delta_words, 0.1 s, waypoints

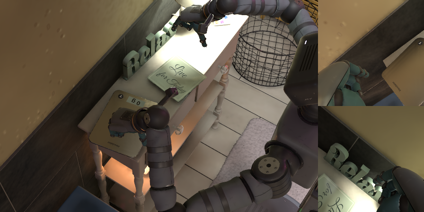R 120 1302 1128, 0 100 1, -83 -1 55, 71, tips 15 -12 123, 16 104 124, 6 44 75, -10 40 68, -22 39 61. L -64 1301 764, -1 100 0, 83 1 -55, 72, tips 15 12 123, 16 -105 124, 6 -44 74, -10 -40 67, -21 -39 59. Camera 1485, 2 84 55, 100 -2 0

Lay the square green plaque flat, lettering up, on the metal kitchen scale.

R right 3 down 7 away 2 tipaway 0 close 14t500510501i500491501m500500500r500500498l500500500 L right 6 down 8 away 17 tipaway 0 close 15t500490501i500510501m500500501r500500500l500500500
